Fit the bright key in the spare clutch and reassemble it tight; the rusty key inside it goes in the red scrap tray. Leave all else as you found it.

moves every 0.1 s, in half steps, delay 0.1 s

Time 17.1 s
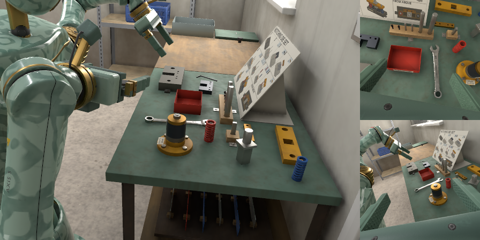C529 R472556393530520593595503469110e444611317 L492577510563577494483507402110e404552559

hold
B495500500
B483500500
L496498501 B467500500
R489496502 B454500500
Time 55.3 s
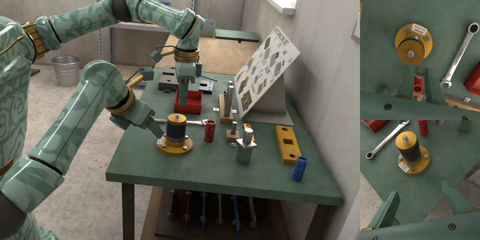C529 R485603423540577550578500438074e432596341 L506601459500600499502501600018e457544511

R500500502 L519500542502596500500
R506500513 L521504540502596500500
R514502527 L521510540502596500500
R520504536 L520516538500596502500
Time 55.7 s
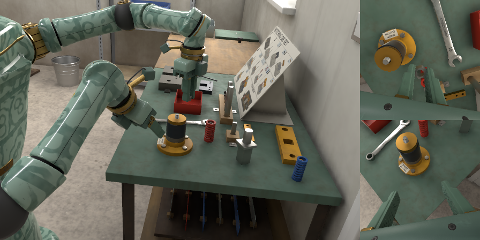C529 R486603425540577550578500438074e432596342 L511602467500600500566500575018e458552516

R521506542 L516522535500596500500
R523504545 L515530531500596500500
R523504545e516484535 L512534524502598500500
R525504545e516482535 L509540520502598500500
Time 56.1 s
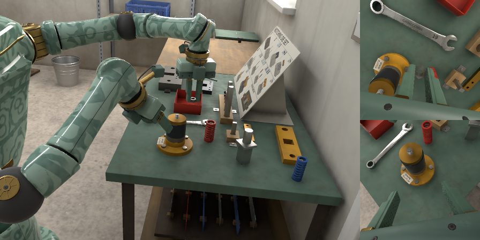C529 R491604434540577550578500438074e435595350 L515607474500600499599501514018e459561519

R525504543 L505546515500592500500
R523504545 L503560509500572500500e499544508
R523502543 L501576504500548500500
R522502538500500498500e508486536 L500580500500524500500
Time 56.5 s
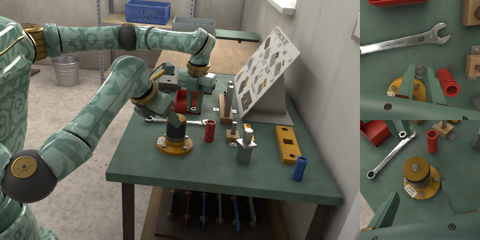C529 R497606444539577550578500438074e439592361 L516621477500600500589500454018e459573520

R518504534e507482528 L500576500
R515502529e506486525 L498560500
R510500522 L498542500
R506500513 L498522500
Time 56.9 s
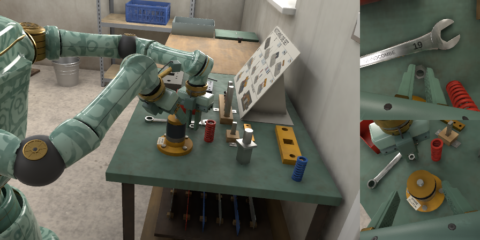C529 R501607450540577550578500438074e440589366 L516633477500600500587500451018e459580520

hold
hold
hold
hold
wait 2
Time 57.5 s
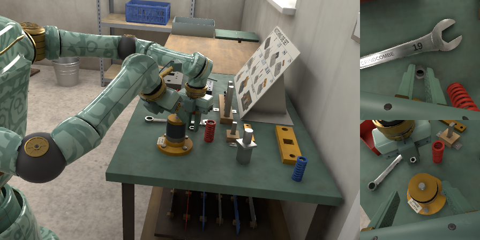C529 R501607451540577550578500438074e440589368 L517634477500600500587500451018e459581520

R502498498
hold
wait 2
R503508505 L498508500500500500516
R507518507 L498504500
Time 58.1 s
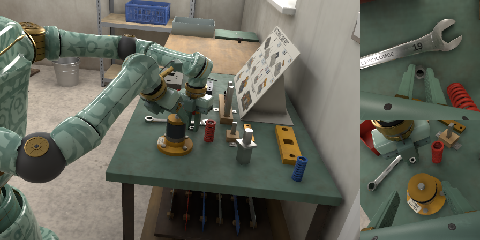C529 R501606451540577550578500438074e440589367 L517634477500600500587500451018e459581520

R509522508 L500480500
R509522508 L502456502502502500500
R507520507 L501450504505512497500
R505520509 L501464506507524495500
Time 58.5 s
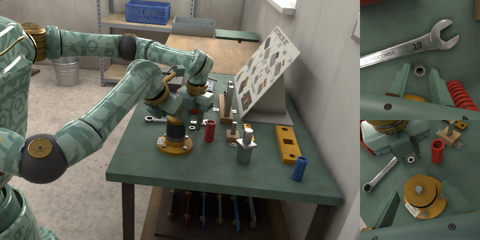C529 R504611453540577550578500438074e440590369 L517630478500600500587500450034e459579521

R507524507 L505474509509530495500
R507524505 L506476509509530494495
R505522505 L506476509510530492500
R503522507 L506476509508530491494
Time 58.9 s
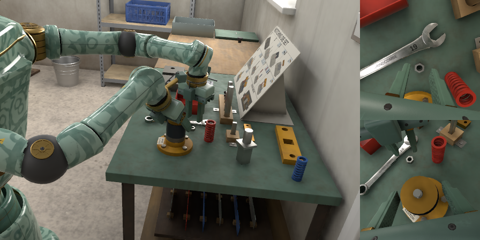C529 R505616454540577550578500438074e440593372 L518624479505600505575500434033e459576521

R501520506 L506476509507530493500
R501518504 L506476509507530493500
R502514502 L506476509508530491500
R502512502 L505478509506530491500
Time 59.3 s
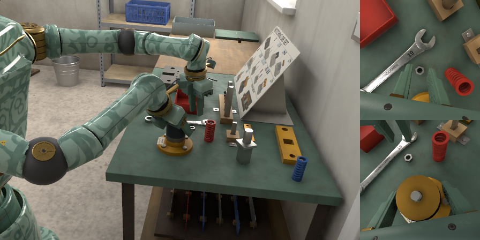C529 R506620455540577550578500438074e439595373 L519619481512599509559500419027e458575523

L503486507503518494500
L500496502500506498497
hold
R498498500500500500460
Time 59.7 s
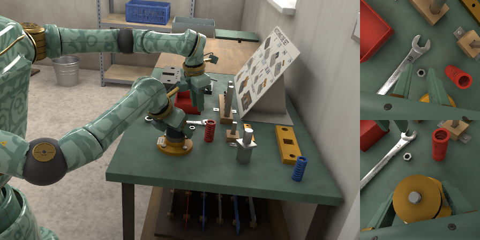C529 R506622456540577550578500438074e439596374 L520616482518598509547500412024e457575525

R498498500500500500460
R498500500500500500460
R498500500500500500490
R500500500500500500490
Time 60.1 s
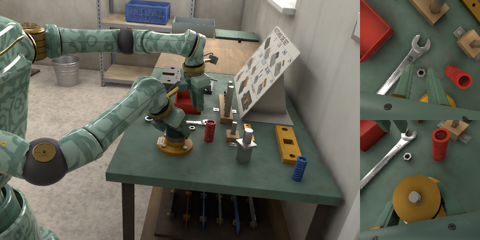C529 R506622456540577550578500438058e439595374 L520616482518598509547500412024e457575525

R500500500500500500490
L500498500
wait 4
R500496500
R500490500
R500474500
R498454502
R498432502
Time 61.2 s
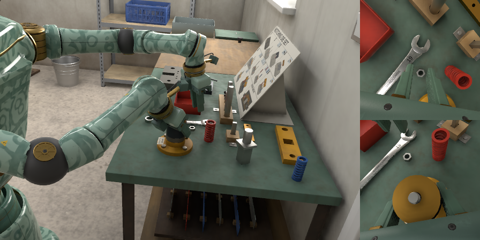C529 R506621456540577550578500438058e439595374 L521617482518598509547500412024e457575524

R498420500
R500410490
R502416478 L494496497500502498500
R506442452 L483484483504510491500
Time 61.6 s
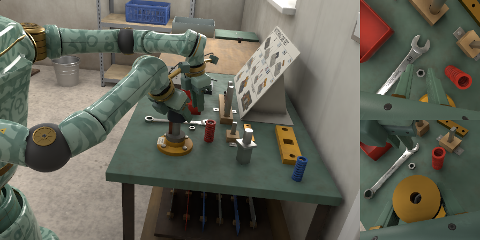C529 R506607455540577550578500438058e441586373 L521616482518598509547500412024e457575524

R513472429e498500453 L471470468505520483500
R515492415e496514444 L461466457504526478500
R515504415e492514444 L458470452504526476500
R513520425e489520447 L456476452504526476500
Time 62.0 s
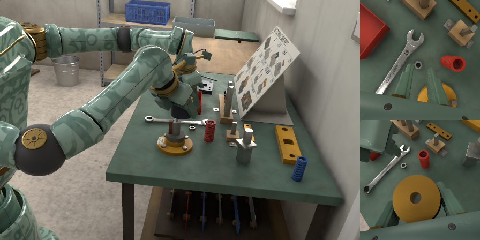C529 R509600442540577550578500438058e441584365 L515612477530595509535498407024e456574528

R511540439e487530457 L456482450504526478500
R507562461e485542471 L454492449506526479500
R502574480e484546485 L454498449506526479500
R497578493e485548495 L452502449504526478500
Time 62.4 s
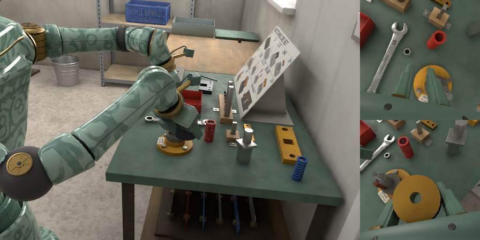C529 R512609429540577550578500438058e439590356 L506608466547588505516497401024e455575529

R496576499e486546500 L452504449504526478500
R498564500e487538502 L458504452504524478500
R496548499e489528502 L465502459503520482500
R496524499e494514499 L476500475502512490500
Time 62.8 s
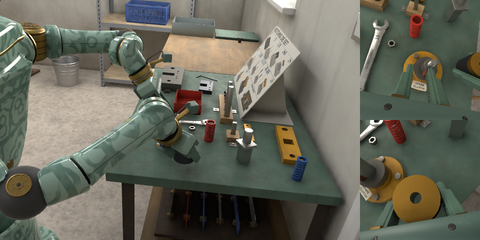C529 R512626428540577550578500438058e436600356 L497609456561579497497499400024e455578528

Re498504498
hold
hold
hold
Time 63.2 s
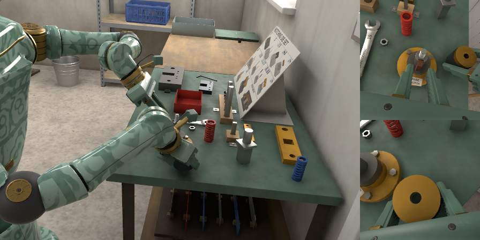C529 R512630428540577550578500438058e435602356 L494610453564577495492500400024e456579527

R496494499
R496494499
R494494501
R494492501
hold
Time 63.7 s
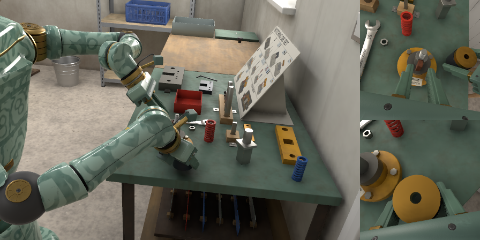C529 R512630428540577550578500438058e435602356 L494610453564577495492500400024e456579527

hold
L504516501
L510532500500500502500
L510538500
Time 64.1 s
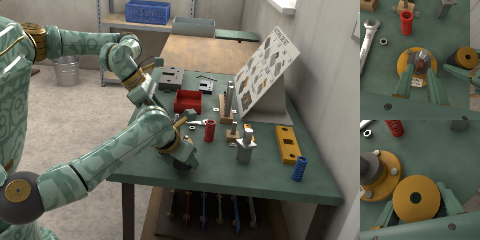C529 R512630428540577550578500438058e435602356 L495613453563577495492500400024e456581527

L508532499
L502518500
hold
L498498500
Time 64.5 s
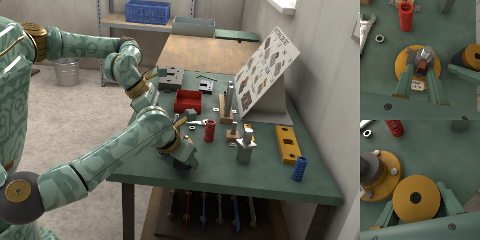C529 R512630428540577550578500438058e435602356 L497618453563577495492499400024e455584527

L498498500498500500476
hold
hold
hold
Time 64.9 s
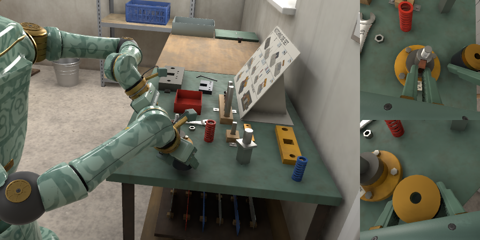C529 R512630428540577550578500438058e435602356 L497618452563577494492499400009e455584527

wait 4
L496496501
hold
hold
L498488502
L498480502
L496472501
L496468501
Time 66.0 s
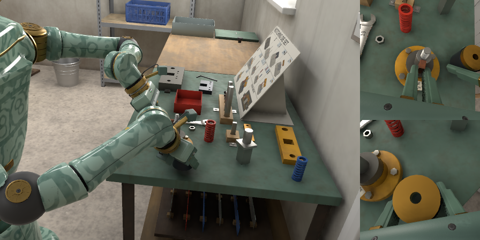C529 R512630428540577550578500438058e435602356 L497616453563577494492499400009e455583527

L486458508
L480452519
L491464549
L509482577
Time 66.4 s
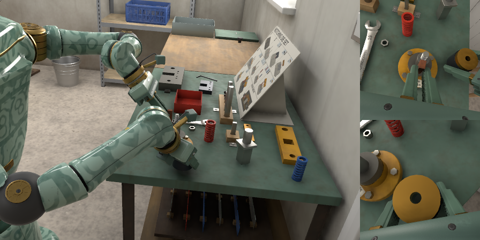C529 R512630428540577550578500438058e435602356 L494607455563577494492499400009e453577531

L520494595
L523498600
L525498600502500498500
L525498600
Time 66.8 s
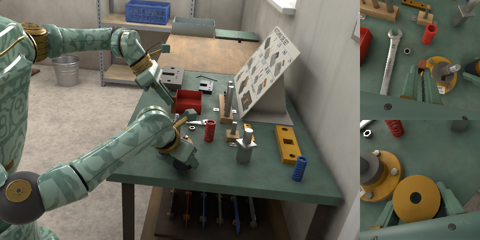C529 R512630429540577550578500438058e435602356 L498606472563577494492499400009e444579544

L525498598
L525498598
L525498600
L525498600
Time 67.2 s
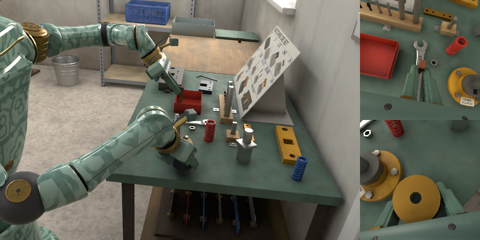C529 R512630428540577550578500438058e435602356 L505607493564577494492499400009e431578555

L523502598
L523506589
L516522568
L508532544502500498500
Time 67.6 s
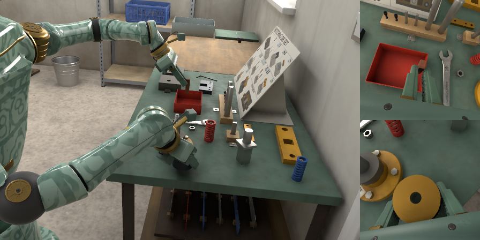C529 R512630428540577550578500438058e435602356 L510608513564577494492499400009e420576562

L502524521
L499506508
hold
hold
